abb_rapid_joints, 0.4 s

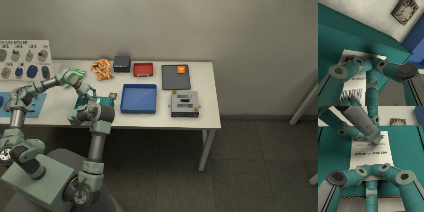R joints 119 -9 -124 104 -146 65 40, 547 143 107, 72 25 -64, -2 -92 -38, 0, tips 0 -6 147, 7 3 146, -7 5 146. L joints 96 39 -96 76 -89 76 2, 627 168 97, 18 -47 -87, 96 -12 26, 0, tips 0 9 147, 5 -2 146, -7 -2 147. Torso joints 249. Base. Camera -149 -670 1413, 54 26 -80, 41 -91 -1
T_ROB_R: MoveAbsJ [119.2,-8.6,-124.4,104.4,-146.3,64.8,39.9], vmax, fine, tool0;
T_ROB_R: g_MoveTo 0.0;
T_ROB_R: Set_thumb [0.0,-6.4,146.6];
T_ROB_R: Set_index [6.6,3.3,146.1];
T_ROB_R: Set_middle [-7.0,5.2,146.4];
T_ROB_L: MoveAbsJ [96.4,38.7,-95.9,76.4,-88.9,75.6,1.7], vmax, fine, tool0;
T_ROB_L: g_MoveTo 0.0;
T_ROB_L: Set_thumb [0.0,8.8,146.8];
T_ROB_L: Set_index [5.4,-2.1,146.1];
T_ROB_L: Set_middle [-6.9,-2.4,147.1];
Set_torso [248.7];
Set_base [0.0,0.0,0.0];

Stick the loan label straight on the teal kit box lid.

T_ROB_R: MoveAbsJ [119.6,-8.4,-124.1,104.5,-145.7,64.6,39.5], vmax, fine, tool0;
T_ROB_R: g_MoveTo 3.0;
T_ROB_R: Set_thumb [0.0,-8.1,146.8];
T_ROB_R: Set_index [8.4,3.8,146.1];
T_ROB_R: Set_middle [-8.7,5.8,146.5];
T_ROB_L: MoveAbsJ [95.9,38.4,-96.0,76.0,-88.9,75.4,1.6], vmax, fine, tool0;
T_ROB_L: Set_thumb [0.0,5.3,145.1];
T_ROB_L: Set_index [2.1,0.3,144.4];
T_ROB_L: Set_middle [-1.5,0.9,144.3];
